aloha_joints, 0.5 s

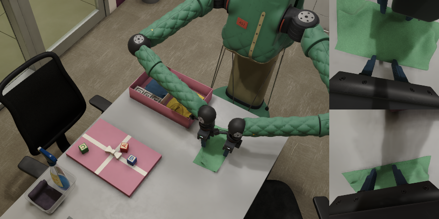R joints 82 21 -98 99 -98 76 163, 720 97 784, -1 8 -100, -99 -11 0, 45. L joints 82 51 -98 112 81 -74 -22, 707 213 784, 1 -8 -100, -99 -11 0, 45. Torso joints 607. Base. Camera 1670 474 2324, -51 -34 -79, -56 83 1
[1.433, 0.896, -1.707, 1.954, 1.417, -1.297, -0.380, 0.41, 1.439, 0.362, -1.705, 1.724, -1.707, 1.326, 2.838, 0.40, 0.607, 0.000, 0.000, 0.000]

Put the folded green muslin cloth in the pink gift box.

[1.434, 0.898, -1.722, 1.954, 1.412, -1.283, -0.372, 0.41, 1.429, 0.362, -1.707, 1.716, -1.708, 1.318, 2.824, 0.40, 0.607, 0.000, 0.000, 0.000]
